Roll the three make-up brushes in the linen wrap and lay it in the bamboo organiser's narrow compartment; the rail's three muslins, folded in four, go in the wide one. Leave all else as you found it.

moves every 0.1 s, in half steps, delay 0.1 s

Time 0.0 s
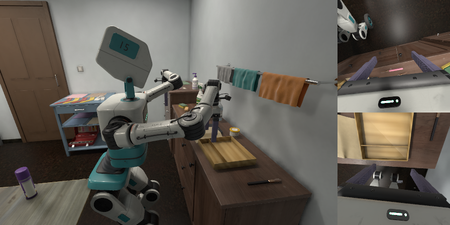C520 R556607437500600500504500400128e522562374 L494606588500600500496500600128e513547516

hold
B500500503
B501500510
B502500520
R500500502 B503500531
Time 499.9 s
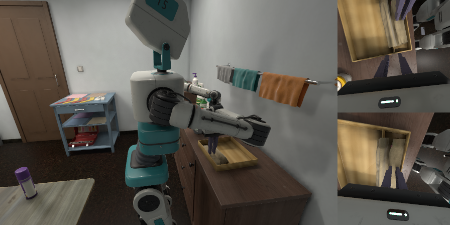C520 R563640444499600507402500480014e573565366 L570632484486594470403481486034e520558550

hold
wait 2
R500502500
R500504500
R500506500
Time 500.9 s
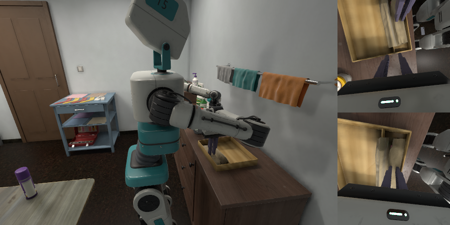C520 R563642444499600507402500480014e572566366 L570632484486594470403481486034e520558550

R500504500
R500504500
R500504500
R500504500500500500497
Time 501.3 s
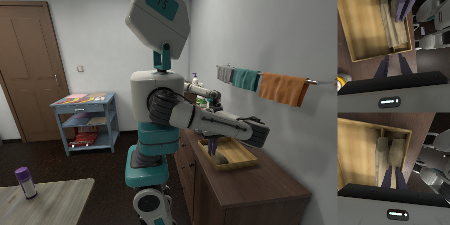C520 R563643444499600507402500480014e572566366 L570632484486594470403481486034e520558550

R500502500500500500496
R500502500500500500508
hold
hold
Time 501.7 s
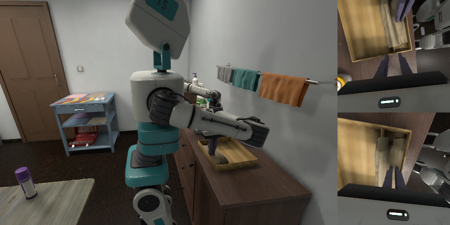C520 R563643444499600507402500480010e572566366 L570632484486594470403481486034e520558550

hold
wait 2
R504502500
R506502501
R508504501
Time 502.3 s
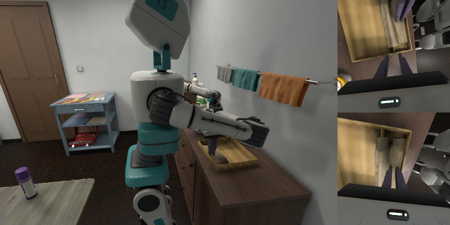C520 R563643444499600507402500480011e572566366 L570632484486594470403481486034e520558550

R510504503
R510502503
R510504501
R512504501
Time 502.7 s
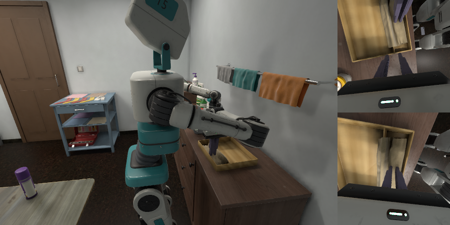C520 R565643445499600507402500480011e572566366 L570632484486594470403481486034e520558550

R512504501
R508504501
R504502500500500500503
R504492498502500500503
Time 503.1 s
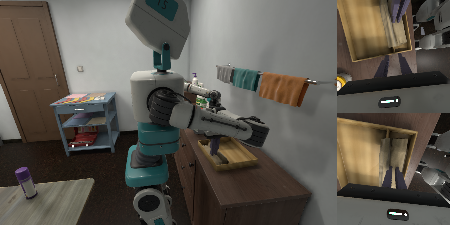C520 R566643445499600507402500480011e572566366 L570632484486594470403481486034e520558550

R504482496506500501506 L500500498
R507472493508500503500 L503500490
R509470489509500505505 L504500480500500502500
R512474481509498505500 L505500472502500504500
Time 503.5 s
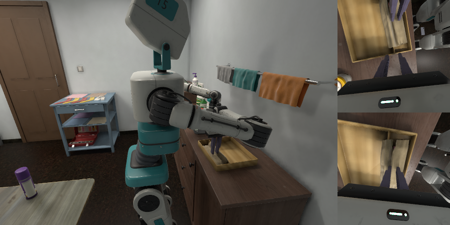C520 R568638444498599512402500480023e573564360 L570632483486594470403481486034e522558549

R515480475509498507505 L506502466502502504500
R519484476509500507500 L508502467502502504500
R521488474509500507504 L508502467499500506497
R521492472509498509500 L508502465499500506500
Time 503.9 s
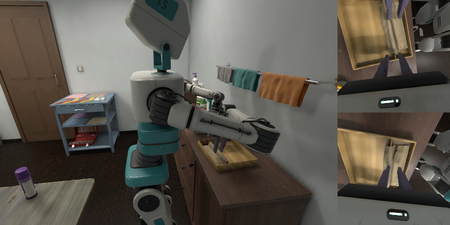C520 R571634439493598519402497480032e572563350 L572632475482594471404477486034e528560544

R521498472507498509503 L508502465501502506500
R523500474505498509500 L508504467501504508500
R523500474505498509500 L508506469501502508500
R518500480505498507500 L507504477501502508500
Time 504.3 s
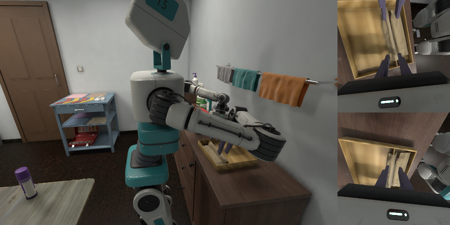C520 R576633433486596524403491478035e570564343 L573633468476593471405471488031e535561536

R511500487504498504500 L504502484
hold
L500502498500500500500
hold
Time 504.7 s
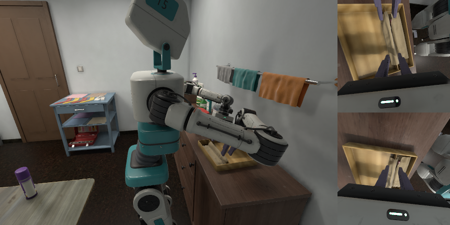C520 R579633430483595526403489476035e569564341 L574633465473592472406469488031e537562534

hold
R503502508500502496503 L502500500501498494500
R506502517503502492504 L502502500500496486504
R508504521503504490500 L500504500498494482500
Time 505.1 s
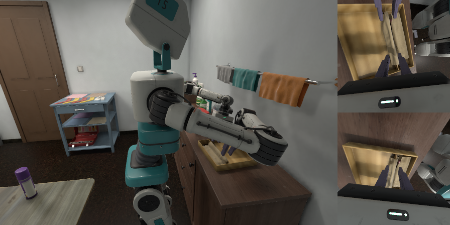C520 R579634432485595526403491477035e569564342 L574634465476593472405472488031e536561536

R508508521503504488505 L500508498498494478507e475490529
R508510519505504489500 L502510498499494476500e473496527
R505512513505504489500 L502512500498492478500e471502525
R503520508503504490500 L500520500498492478500
